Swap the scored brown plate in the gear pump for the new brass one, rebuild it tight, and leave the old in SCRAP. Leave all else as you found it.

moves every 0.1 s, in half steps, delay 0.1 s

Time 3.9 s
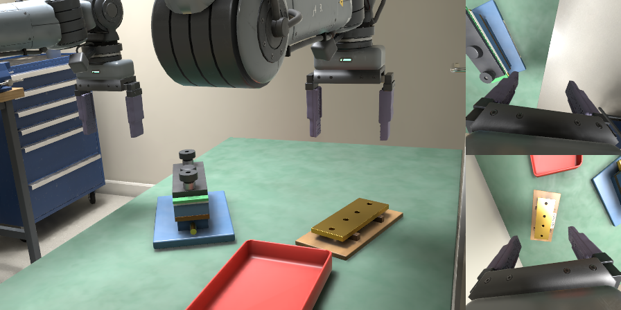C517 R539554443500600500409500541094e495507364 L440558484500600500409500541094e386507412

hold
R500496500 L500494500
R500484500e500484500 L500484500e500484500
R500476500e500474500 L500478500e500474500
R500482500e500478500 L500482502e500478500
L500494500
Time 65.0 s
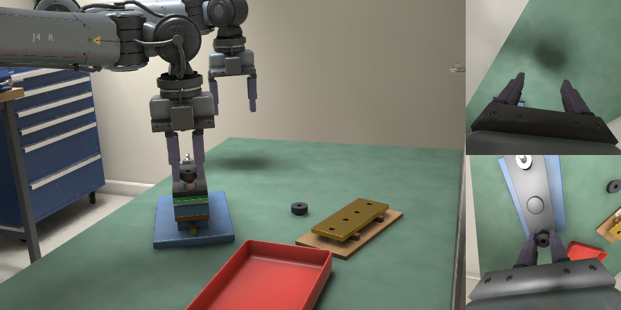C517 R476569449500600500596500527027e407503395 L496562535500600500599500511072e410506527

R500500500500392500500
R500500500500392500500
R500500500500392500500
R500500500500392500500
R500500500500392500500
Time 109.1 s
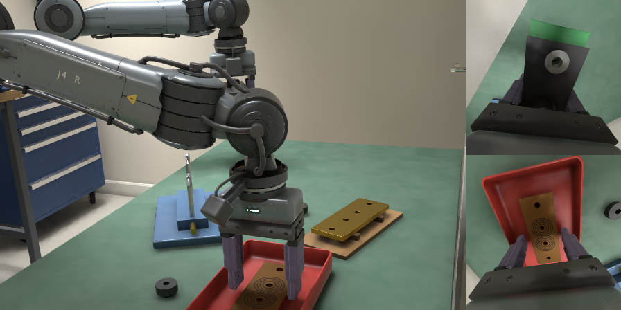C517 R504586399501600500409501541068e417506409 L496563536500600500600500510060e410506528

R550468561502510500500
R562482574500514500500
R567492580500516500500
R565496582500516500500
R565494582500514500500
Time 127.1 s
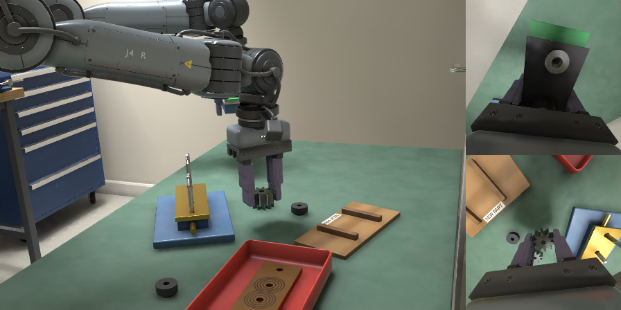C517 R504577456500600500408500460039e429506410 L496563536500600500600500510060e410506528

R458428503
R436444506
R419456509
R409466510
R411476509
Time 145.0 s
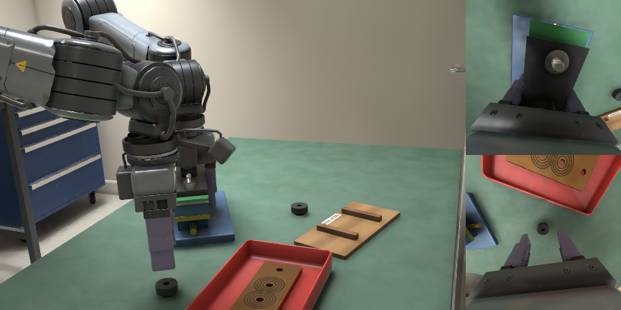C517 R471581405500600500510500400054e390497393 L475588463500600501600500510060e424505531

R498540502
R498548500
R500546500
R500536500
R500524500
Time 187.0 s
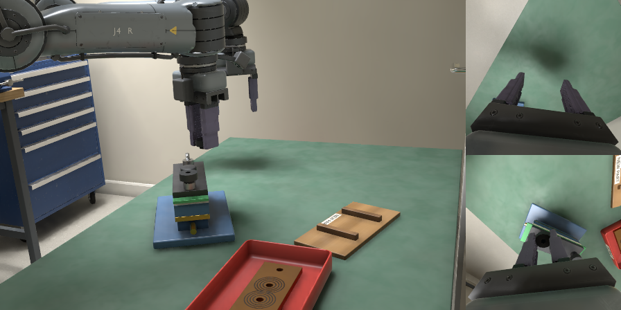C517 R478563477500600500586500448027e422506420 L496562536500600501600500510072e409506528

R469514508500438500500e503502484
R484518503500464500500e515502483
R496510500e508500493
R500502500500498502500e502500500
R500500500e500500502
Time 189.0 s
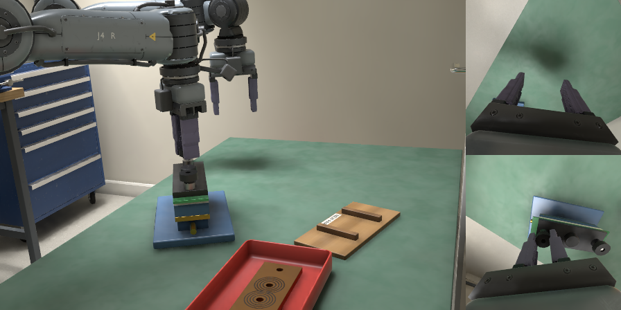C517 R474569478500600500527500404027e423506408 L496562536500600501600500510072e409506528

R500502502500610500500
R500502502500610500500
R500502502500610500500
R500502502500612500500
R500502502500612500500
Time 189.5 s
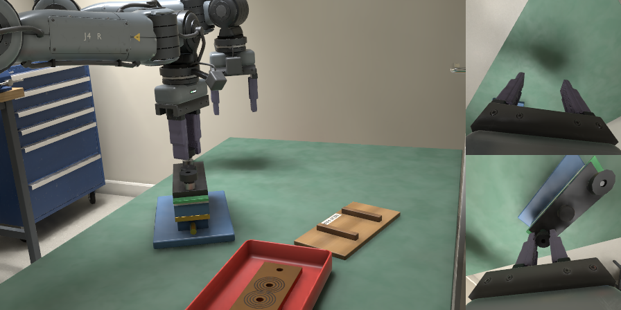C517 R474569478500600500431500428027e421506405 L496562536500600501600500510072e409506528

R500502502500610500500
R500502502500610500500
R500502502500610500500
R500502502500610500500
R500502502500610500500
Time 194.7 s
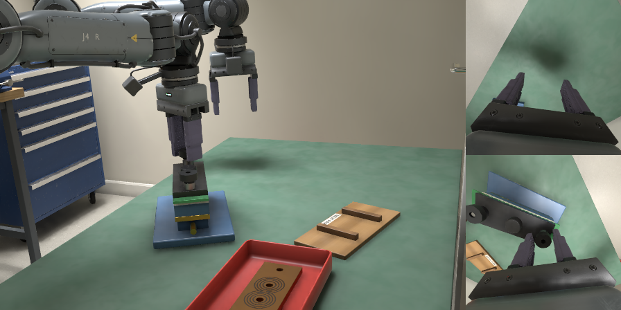C517 R474569478500600500417500556038e422506406 L496562536500600501600500510072e409506528

R500500500500398500500
R500500500500398500500
R500500500500398500500
R500500500500398500500
R500500500500398500500e521502521
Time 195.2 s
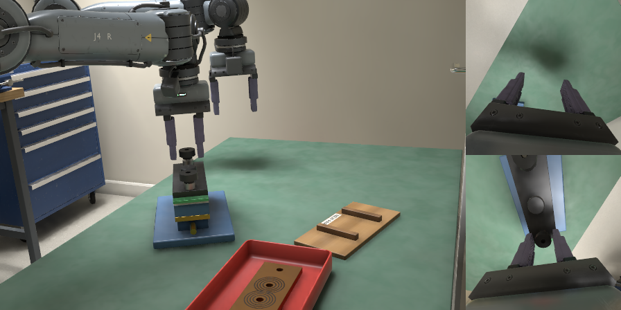C517 R473569478500600500404500471038e424506409 L496562536500600501600500510072e409506528

R500500500500400500500
R502500500500400500500
R498502500498398500500e509498511
R500500500498398500500e500500506
R498500500500398502500e496500502
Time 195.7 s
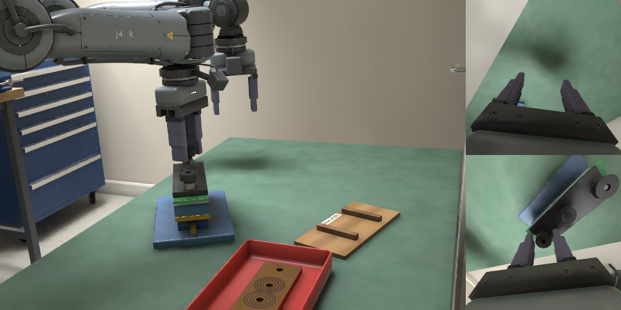C517 R474569478501600500471500404038e428506412 L496562536500600501600500510072e409506528

R500500500500398502500e500498500
R500500500500398500500e502500500
R500500502500420500500e500502498
R500500500500462500500
hold
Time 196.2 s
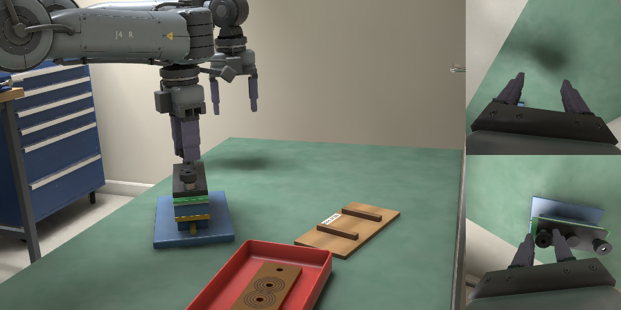C517 R473569478500600500552500414038e428506412 L496562536500600501600500510072e409506528

hold
hold
R500500500500500500462
hold
hold
hold
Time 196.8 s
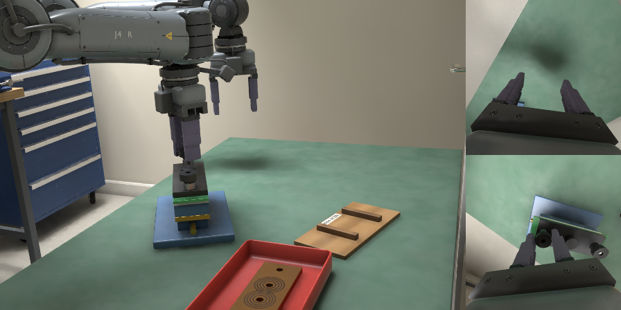C517 R473569478500600500553500415027e428506412 L496562536500600501600500510072e409506528

hold
hold
R500500500500524500500
R500500500500566500500
R500500500500594500500
R500500500500602500500
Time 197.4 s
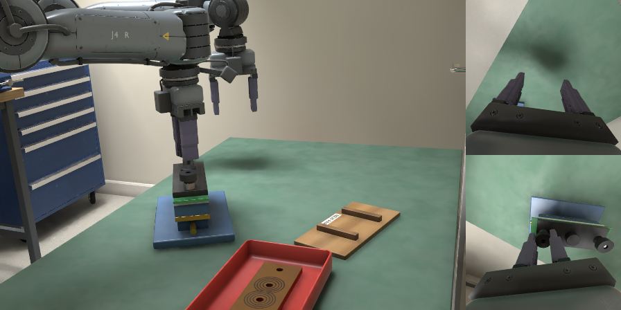C517 R473569478500600500513500401027e426506410 L496562536500600501600500510072e409506528

R500500500500602500500
R500500500500602500500
R500500500500602500500
R500500500500602500500
R500500500500602500500
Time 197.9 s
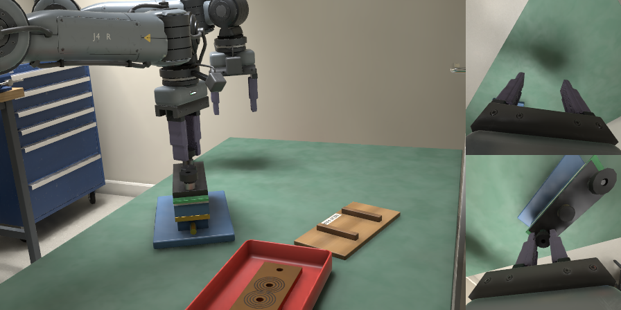C517 R473569478500600500425500434027e422506407 L496562536500600501600500510072e409506528

R500500500500602500500
R500500500500602500500
R500500500500602500500
R500500500500602500500
R500500500500602500500
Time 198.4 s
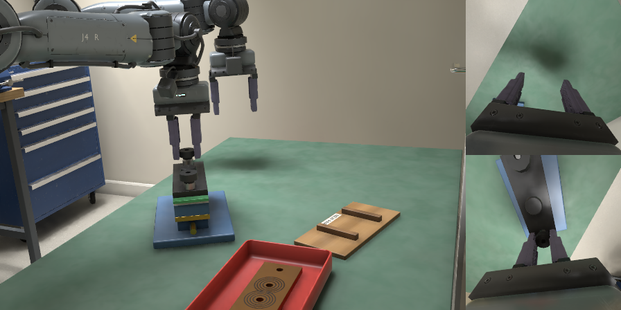C517 R473570478500600500401500517027e421506405 L496562536500600501600500510072e409506528

R500500500500602500500
R500500500500602500500
R500500500500602500500
R500500500500602500500
R500500500500602500500
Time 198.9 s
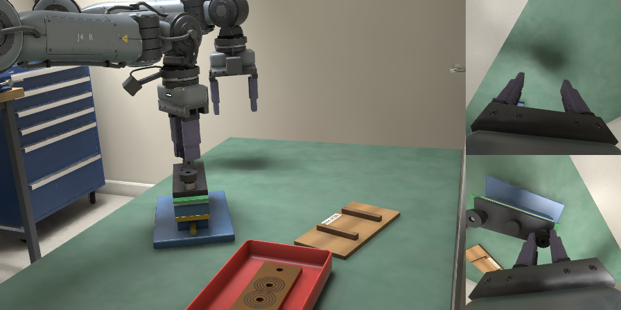C517 R473570478500600500459500591027e422506405 L496562536500600501600500510072e409506528

R500500500500602500500
R500500500500602500500
R500500500500602500500
R500500500500602500500
R500500500500602500500
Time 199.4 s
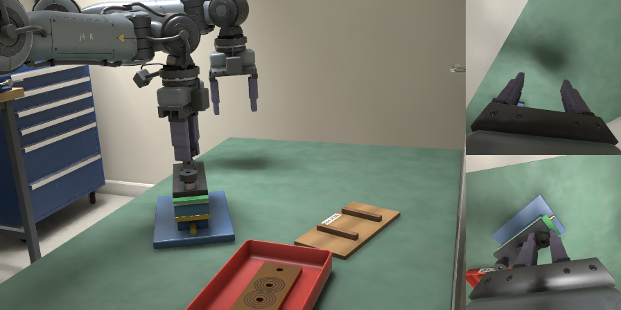C517 R473570478500600500554500584027e424506409 L496562536500600501600500510072e409506528

R500500500500602500500
R500500500500602500500
R500500500500600500500
R500500500500600500500e501500512
R500500500500602500500e500500502
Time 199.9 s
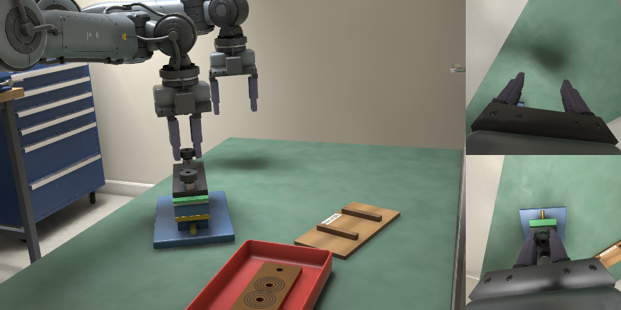C517 R473570478500600500600500503027e426506414 L496562536500600501600500510072e409506528

R500500500500602500500e500502500
R500500500500602500500e500502500
R500500500500602500500e500500504
R500500500500580500500
R500500500500538500500e500500502
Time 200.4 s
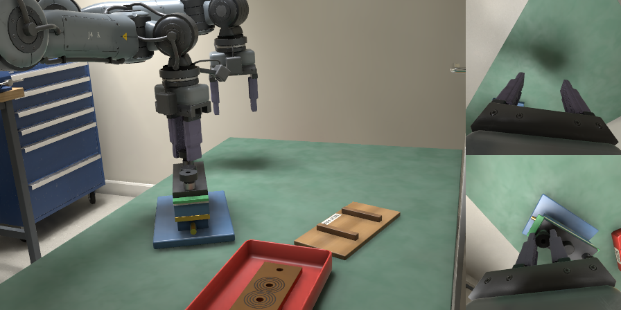C517 R473570478500600500560500420027e426506416 L496562536500600501600500510072e409506528

hold
hold
hold
R500500500500500500511
hold
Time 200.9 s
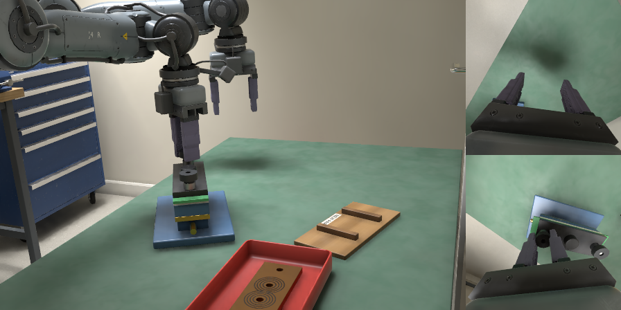C517 R473570478500600500552500415027e426506415 L496562536500600501600500510072e409506529

hold
hold
hold
hold
R500500500500476500500
R500500500500434500500
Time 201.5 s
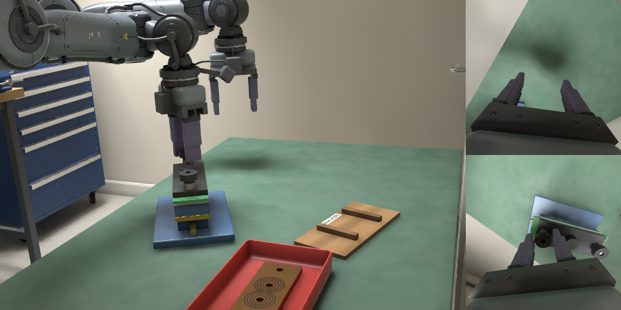C517 R473570478500600500558500419038e426506415 L496562536500600501600500510072e409506528

R500500500500406500500
R500500500500398500500
R500500500502398500500
R500500500502400500500
R500500500500400500500
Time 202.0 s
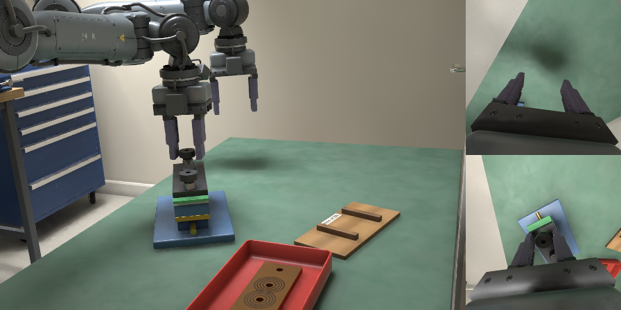C517 R473570479500600500600500509038e424506409 L496562536500600501600500510072e409506528

R500498500500398500500
R500500500500398500500
R500500500500398500500
R500500500500398500500
R500500500500398502500
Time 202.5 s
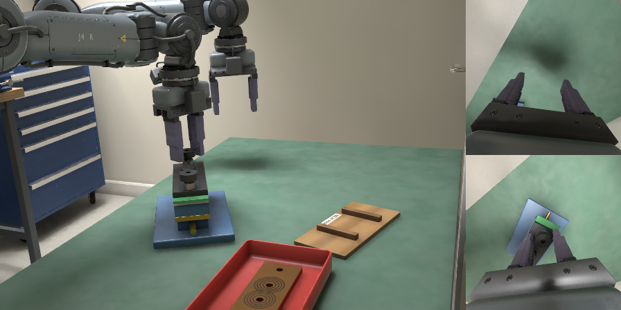C517 R473570478500600500547500588038e422506405 L496562536500600501600500510072e409506528

R500500500500398502500
R500500500502400500500
R500500500502400500500
R500500500500398500500
R500500502500398500500
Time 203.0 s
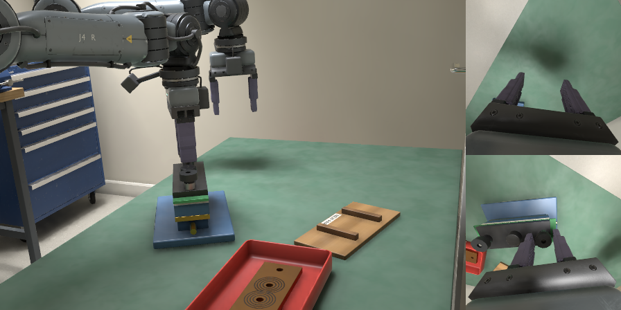C517 R473570478500600500462500593038e421506405 L496562536500600501600500510072e409506528

R500500500500398500500
R500500500500398500500
R500500500500398500500
R500500500500398500500
R500500500500398500500
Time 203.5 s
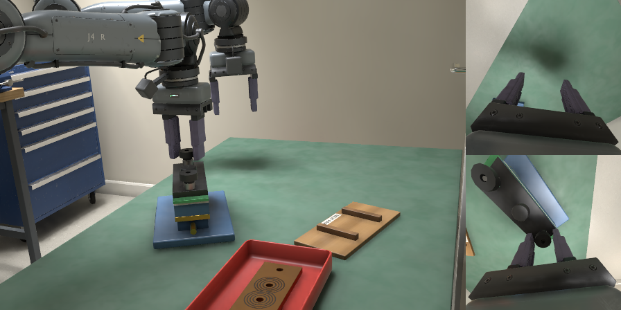C517 R473570478500600500402500520038e423506407 L496562536500600501600500510072e409506529

R500500500500398500500
R500500500498400500500
R500500500498398500500
R500500500500398502500e521500523
R500500500500398502500
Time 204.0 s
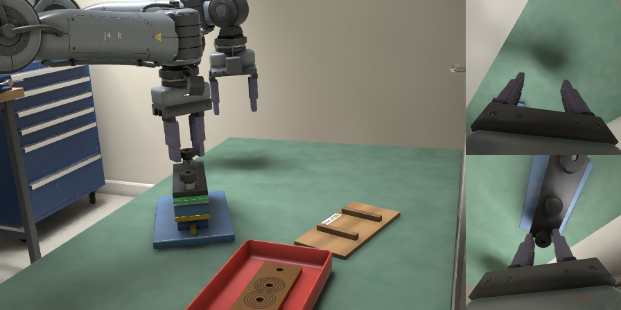C517 R473570478500600500437500423038e427506411 L496562536500600501600500510072e409506529

R500500502500398500500e511500513
R500500500500400500500e502502504
R498500498500400500500e498500502
R500500500500398500500e500500500
R500500500500396500500e500500500
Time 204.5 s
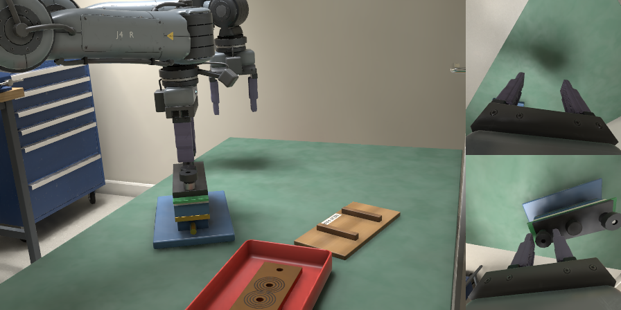C517 R473570478500600500519500402038e429506412 L496562536500600501600500510072e409506528

R500500500500420500500e498500500
R500500500500464500500
R500500500500492500500
hold
hold
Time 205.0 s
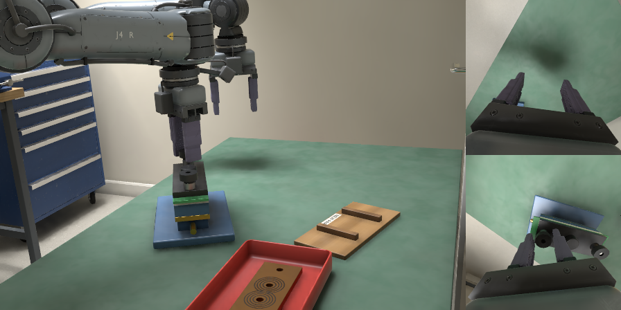C517 R473570478500600500553500415038e429506412 L496562536500600501600500510072e409506528

R500500500500500500462
hold
hold
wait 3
R500500500500524500500
R500500500500566500500
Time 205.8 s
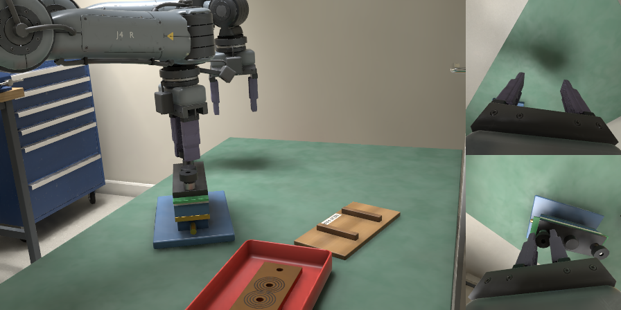C517 R474570478500600500551500414027e429506412 L496562536500600501600500510072e409506528

R500500500500594500500
R498500500500602500500
R498500500500602500500
R498500500500602500500
R500500500500604500500
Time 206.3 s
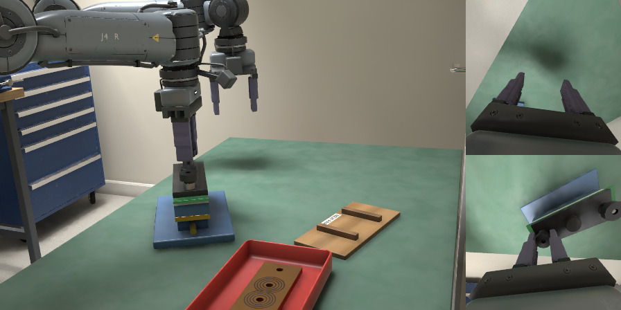C517 R474570478500600500456500410027e424506408 L496562536500600501600500510072e409506528

R500500500500604500500
R500500500500602500500
R500500500500602500500
R500500502500602500500
R500500502500602500500
